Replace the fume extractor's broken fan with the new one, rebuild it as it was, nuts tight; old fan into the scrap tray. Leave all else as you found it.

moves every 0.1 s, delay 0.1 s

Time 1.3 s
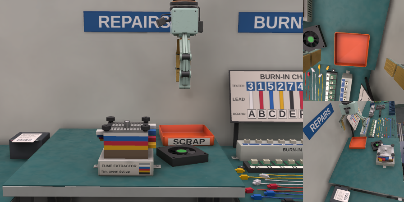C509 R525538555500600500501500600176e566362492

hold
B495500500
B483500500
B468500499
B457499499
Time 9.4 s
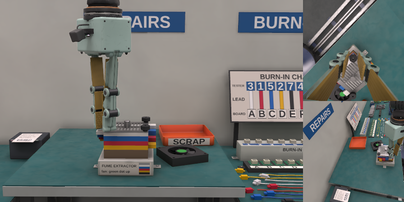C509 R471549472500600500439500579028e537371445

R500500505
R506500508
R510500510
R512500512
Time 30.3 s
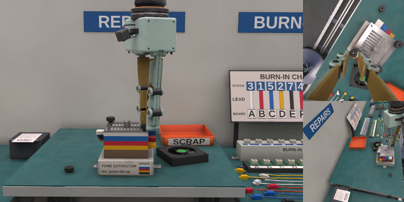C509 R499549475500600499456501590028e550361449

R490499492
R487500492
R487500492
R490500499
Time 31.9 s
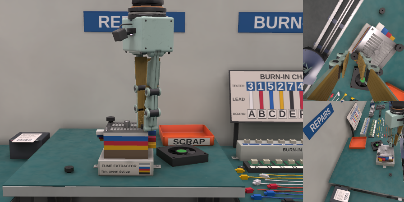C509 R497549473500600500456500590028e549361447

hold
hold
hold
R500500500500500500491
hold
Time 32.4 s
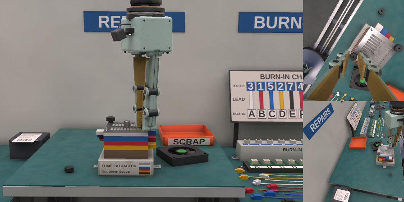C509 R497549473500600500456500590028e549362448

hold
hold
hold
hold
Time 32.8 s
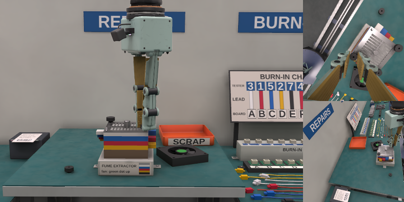C509 R497549473500600500456500590022e549362448

hold
R500498500
R500497500
R500497500
R499498500
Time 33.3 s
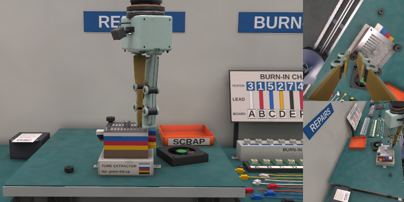C509 R497548473500600500456500590022e549361447

hold
hold
R500500500
hold
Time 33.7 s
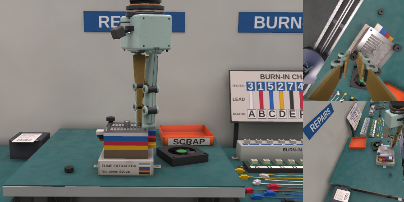C509 R497548473501600500456500590022e549361447

R500495500
R499488500500501500500
R489484503500503500500
R472488508500506500500
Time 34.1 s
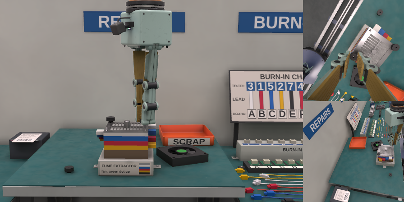C509 R496544473500600500457500590022e551360446

R458495512500508500500
R452499514500508500500
R451500514500508501500
R450501514501508502500
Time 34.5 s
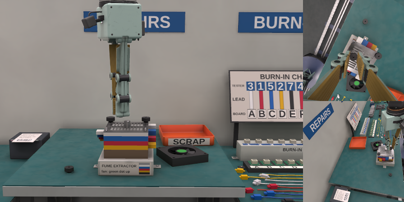C509 R479542478502600499467501594022e546364447

R450501514501508502500
R450501514501508502500
R453508514501508502500
R459520512501509503500
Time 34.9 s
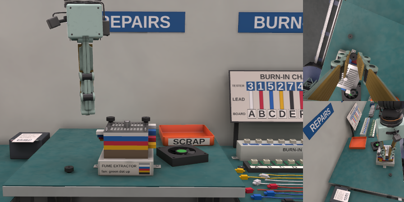C509 R458542484502600499479501598022e535375449

R470534509501509503500
R484545505501508503500
R495550501501508503500
R500551500501508502500
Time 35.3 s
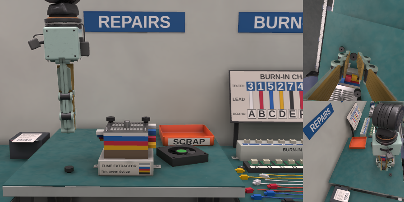C509 R447557487502600499492501600022e525390453

R501545500501507502500
R501535500
R501521500500501501500
R500511500
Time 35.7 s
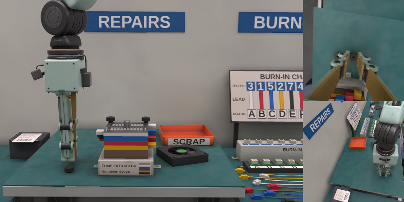C509 R447574487500600500499500600022e518401456

R501506500
R501503500
hold
hold
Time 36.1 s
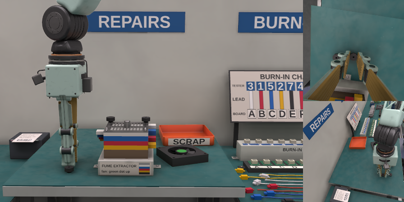C509 R447576487500600500500500600022e517402456

R500501500500500500510
R500501500500500500509
hold
hold
hold
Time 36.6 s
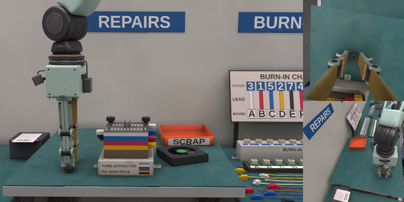C509 R447577487500600500500500600031e517403456

hold
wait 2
R500487500500501500500
R500473500500502500500
R500458500500505500500
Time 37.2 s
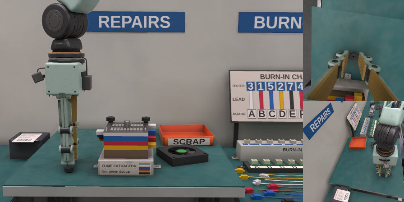C509 R447573487500600500501500600031e518401456

R500452500500507500500
R503448500500507499500
R508449501500507499500
R522460504499507499500
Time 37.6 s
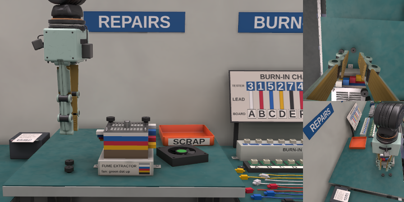C509 R448552487499600501510500600031e526388453

R537472507499507499500
R548486510499508499500
R552496510500508499500
R554501510500507498500
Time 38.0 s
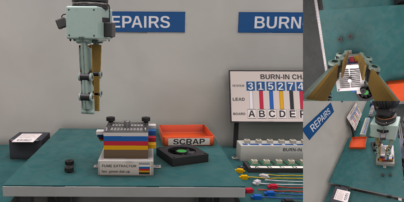C509 R464542490498600500521500598031e538374453

R555501510499507498500
R554500511499508498500
R552502510499507498500
R539509507500506498500
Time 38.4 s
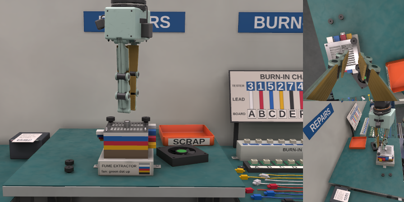C509 R487542495498600500532501595031e549366457

R526517505500505498500
R512518502
R504513501
R500507500
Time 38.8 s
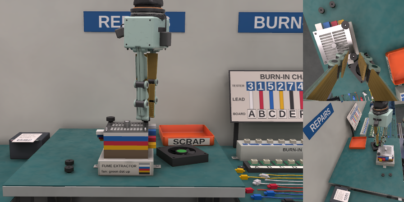C509 R497548497499600500537501593031e553365461

hold
hold
hold
R500500500500500500483
hold
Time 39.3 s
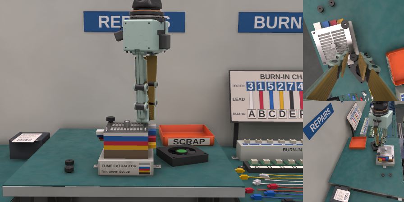C509 R497549497500600500537500593032e551366462

hold
hold
hold
hold
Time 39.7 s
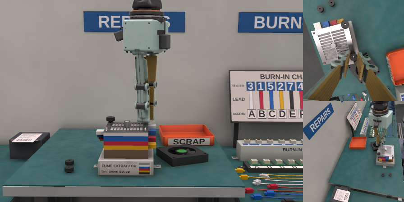C509 R497549497500600500537500593021e551366462

R500500500500498500493
R500500500500485500504
R500500500500470500500
R500500500500464500500
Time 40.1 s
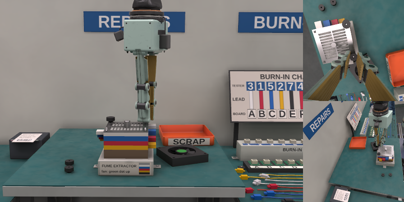C509 R497549497500600500529500596020e551366462

R500500500500463500500
R500500500500463500500
R500500500501466500510
R500500500500479500507
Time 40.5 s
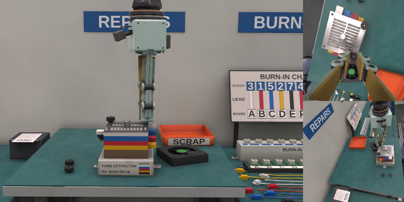C509 R497549497500600500474500597020e551366462

R499500499500492500500
R494500498
R489500495
R491500499
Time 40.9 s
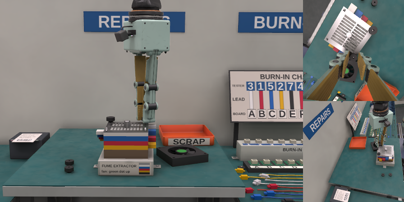C509 R496549496500600500455500589028e551367461

R497500503
R505500506
R510500508
R514499509
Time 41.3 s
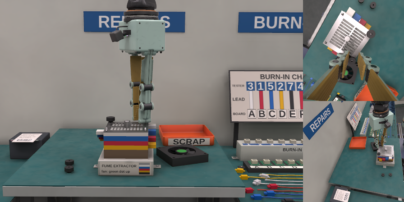C509 R494549496500600500456500590028e550367461

R514500508
R510500502
R506500495
R498500492
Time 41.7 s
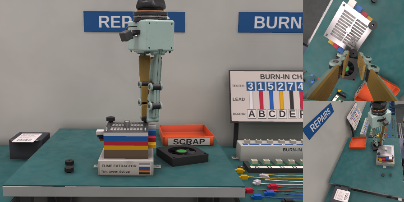C509 R499549499499600499456500590028e553366463

R490500492
R487499492
R487499492
R490500498
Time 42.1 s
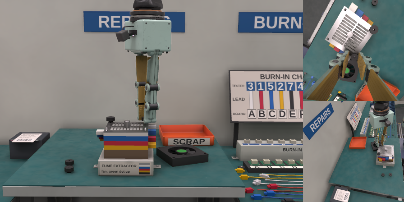C509 R496549496500600500456499590028e551366461

R494500505
R502499508
R510499508
R514499509
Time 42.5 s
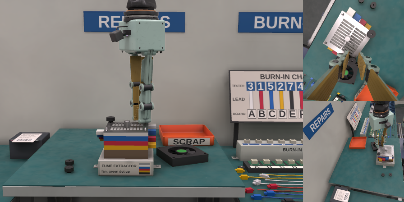C509 R494549496501600500456500590028e550367461

R514499508
R510499502
R505500495
R498500491
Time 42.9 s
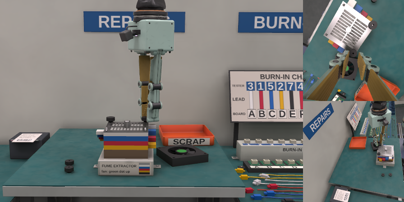C509 R499549499499600500456500590028e553366463

R490500492
R487500491
R486500492
R490500498
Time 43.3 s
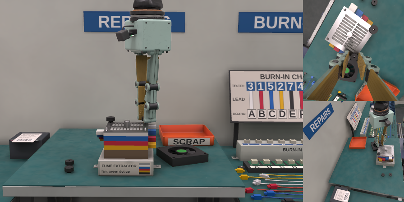C509 R496549496500600500456500590028e551366461

R495500505
R503500509
R510500508
R513500509
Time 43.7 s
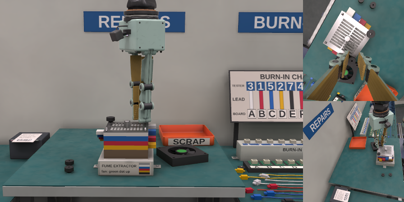C509 R494549496501600500456501590028e550367461

R513500508
R510500502
R506500495
R498500491
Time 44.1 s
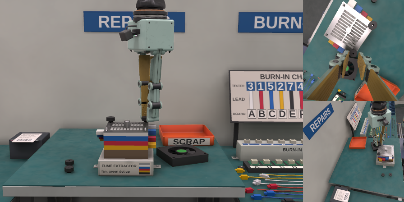C509 R499549499500600499456500590028e553366463

R490500492
R486500491
R486500491
R492500493
